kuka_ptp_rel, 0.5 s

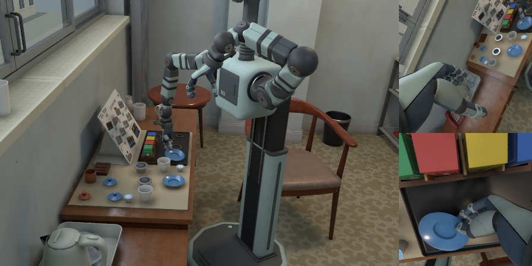R joints 70 76 20 82 -5 -24 13, 177 -442 668, -1 85 -53, 4 -53 -85, 2, tips 13 31 105, 20 46 105, 4 46 105, -8 36 47. L joints 157 53 74 127 67 -42 -51, 333 157 1201, -12 13 -98, -64 75 18, 70, tips 13 2 105, 17 -81 105, 3 -81 105, -11 -81 102. Torso joints 756. Base. Camera 1013 1326 1678, -45 -79 -42, -88 48 4

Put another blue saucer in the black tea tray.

R: PTP_REL {A1 -0.26, A2 -0.14, A3 0.12, A4 -0.21, A5 -0.18, A6 -0.10, A7 0.15}
R: GRIP(13.6)
R: SET_thumb({thumb_x 0.0, thumb_y -4.6, thumb_z -0.4})
R: SET_index({index_x 0.1, index_y 7.2, index_z -0.8})
R: SET_middle({middle_x 1.0, middle_y 7.0, middle_z 1.1})
R: SET_ring({ring_x 0.0, ring_y -1.6, ring_z 5.5})
L: GRIP(70.6)
